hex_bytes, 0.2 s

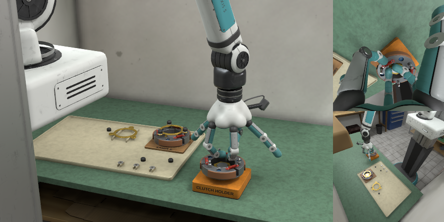R 138 604 1231, 0 100 0, -49 0 -87, 17, tips 0 -16 132, 112 -36 129, 10 14 133, -10 14 133, -112 -37 130. Base. Camera 667, -1 37 93, 100 2 0

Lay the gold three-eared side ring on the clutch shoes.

8018027957F57F67E3D238007AB80180080080082E8408007D28408007FA8017F3800800800
